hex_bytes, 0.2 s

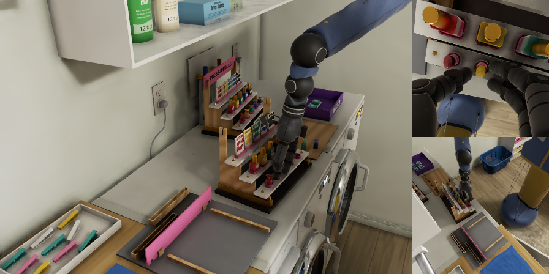R 198 631 998, -15 99 -2, 41 8 91, 23, tips 0 -24 177, 15 22 178, -15 22 178. Camera 720, -2 46 89, 100 4 0

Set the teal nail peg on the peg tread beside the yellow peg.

8117FD7A2800800800D8A800800800800800800800800800
